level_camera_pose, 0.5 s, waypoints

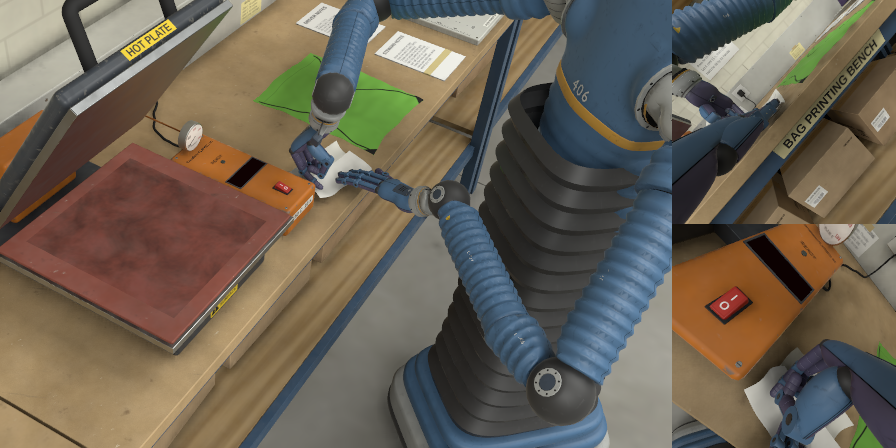R 102 1281 1512, 38 90 -22, -78 44 44, 0, tips 22 47 90, 15 44 143, 7 34 81, -9 31 71. L 245 1346 1491, -25 94 21, 72 33 -61, 31, tips 62 -120 84, 27 -160 111, 4 -172 117, -18 -163 112. Camera 2157, 7 68 73, 99 -11 0
R526820628538590478422544544000t500500500i500500500m500500500r500500500 L561837623475594521572533439031t500500500i500500500m500500500r500500500

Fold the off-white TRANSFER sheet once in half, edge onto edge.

Ri498511504 L561838623475594521572533439030i500499499m501501500r500501501
